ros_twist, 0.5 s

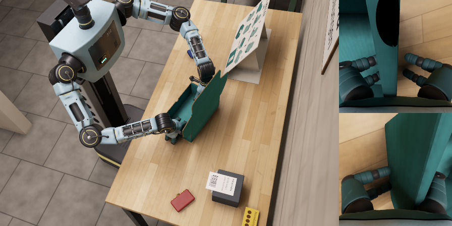R 505 -96 805, 6 37 -93, 12 92 37, 8, tips 19 -15 108, 19 9 108, -19 9 108, -19 -15 108. L 536 139 800, -1 -4 -100, 13 99 -4, 30, tips 19 23 109, 19 -23 109, -19 -23 109, -19 23 109. Base. Camera 931 -696 2119, -33 43 -84, 87 47 -10

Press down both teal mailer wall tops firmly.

right_twist: {linear: {x: 0.000, y: 0.000, z: -0.001}, angular: {x: 0.00, y: 0.00, z: 0.00}}
right_gripper: {position: 0.018}
right_thumb: {thumb_x: 0.000, thumb_y: -0.014, thumb_z: 0.001}
right_index: {index_x: 0.000, index_y: 0.015, index_z: 0.002}
right_middle: {middle_x: 0.000, middle_y: 0.016, middle_z: 0.003}
right_ring: {ring_x: 0.000, ring_y: -0.018, ring_z: 0.002}
left_twist: {linear: {x: -0.001, y: 0.000, z: 0.000}, angular: {x: 0.00, y: 0.00, z: 0.00}}
left_gripper: {position: 0.029}
left_thumb: {thumb_x: 0.000, thumb_y: 0.000, thumb_z: 0.000}
left_index: {index_x: 0.000, index_y: 0.000, index_z: 0.000}
left_middle: {middle_x: 0.000, middle_y: 0.000, middle_z: 0.000}
left_ring: {ring_x: 0.000, ring_y: 0.000, ring_z: 0.000}
cmd_vel: {linear: {x: 0.000, y: 0.000}, angular: {z: 0.000}}
